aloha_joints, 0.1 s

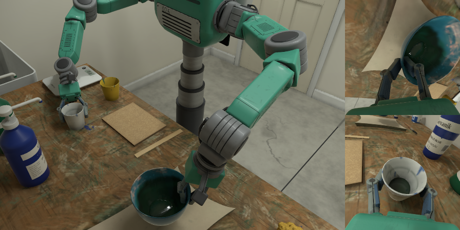R joints 88 7 62 63 15 -16 79, 660 113 45, 29 87 -40, 95 -32 0, 69. L joints 110 61 56 53 121 73 -144, 586 657 110, 22 -19 -96, 74 -60 29, 4. Torso joints 310. Base. Camera 858 952 678, -48 -62 -62, -79 61 0
[1.926, 1.069, 0.977, 0.926, 2.119, 1.279, -2.518, 0.04, 1.535, 0.123, 1.090, 1.092, 0.264, -0.285, 1.379, 0.60, 0.310, 0.000, 0.000, 0.000]

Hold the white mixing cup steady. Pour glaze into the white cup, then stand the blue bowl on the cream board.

[1.927, 1.070, 0.978, 0.927, 2.119, 1.279, -2.518, 0.00, 1.536, 0.122, 1.089, 1.092, 0.264, -0.286, 1.380, 0.57, 0.310, 0.000, 0.000, 0.000]
